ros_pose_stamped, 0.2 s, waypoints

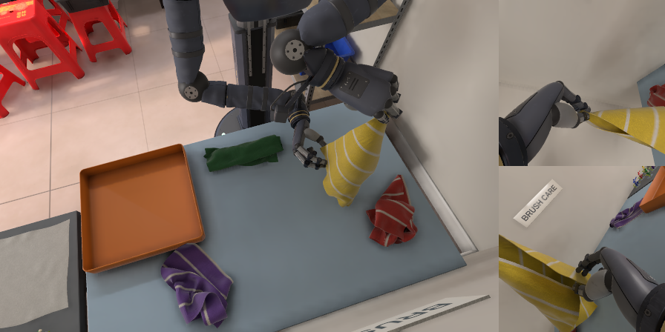R 519 24 146, 86 52 0, 52 -86 0, 22, tips 15 29 125, 24 65 125, 6 66 125, -10 40 66, -22 39 59. L 571 71 388, 3 72 -69, -87 -32 -37, 0, tips 15 -39 125, 25 -50 126, 7 -49 126, -10 -43 56, -22 -42 51. Base. Camera 829 -262 847, -44 10 -89, 28 96 -3
right_pose: {position: {x: 0.5195, y: 0.0236, z: 0.1457}, orientation: {x: -0.681, y: -0.190, z: -0.682, w: 0.188}}
right_gripper: {position: 0.0217}
right_thumb: {thumb_x: 0.0149, thumb_y: 0.0286, thumb_z: 0.1247}
right_index: {index_x: 0.0240, index_y: 0.0650, index_z: 0.1254}
right_middle: {middle_x: 0.0063, middle_y: 0.0655, middle_z: 0.1250}
right_ring: {ring_x: -0.0095, ring_y: 0.0396, ring_z: 0.0656}
right_little: {little_x: -0.0215, little_y: 0.0389, little_z: 0.0595}
left_pose: {position: {x: 0.5708, y: 0.0709, z: 0.3876}, orientation: {x: -0.792, y: 0.469, z: 0.185, w: 0.345}}
left_gripper: {position: 0.0000}
left_thumb: {thumb_x: 0.0154, thumb_y: -0.0394, thumb_z: 0.1253}
left_index: {index_x: 0.0246, index_y: -0.0496, index_z: 0.1255}
left_middle: {middle_x: 0.0070, middle_y: -0.0487, middle_z: 0.1259}
left_ring: {ring_x: -0.0099, ring_y: -0.0425, ring_z: 0.0558}
left_little: {little_x: -0.0217, little_y: -0.0416, little_z: 0.0508}
base: {forward: 0.0000, left: 0.0000, turn_left: 0.000}

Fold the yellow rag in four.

right_gripper: {position: 0.0215}
right_thumb: {thumb_x: 0.0150, thumb_y: 0.0284, thumb_z: 0.1247}
right_index: {index_x: 0.0241, index_y: 0.0652, index_z: 0.1255}
right_middle: {middle_x: 0.0063, middle_y: 0.0657, middle_z: 0.1250}
right_little: {little_x: -0.0215, little_y: 0.0390, little_z: 0.0597}
left_pose: {position: {x: 0.5707, y: 0.0708, z: 0.3874}, orientation: {x: -0.792, y: 0.469, z: 0.185, w: 0.345}}
left_thumb: {thumb_x: 0.0169, thumb_y: -0.0580, thumb_z: 0.1186}
left_index: {index_x: 0.0217, index_y: -0.0416, index_z: 0.1226}
left_middle: {middle_x: 0.0055, middle_y: -0.0405, middle_z: 0.1218}
left_ring: {ring_x: -0.0104, ring_y: -0.0421, ring_z: 0.0563}
left_little: {little_x: -0.0210, little_y: -0.0409, little_z: 0.0515}
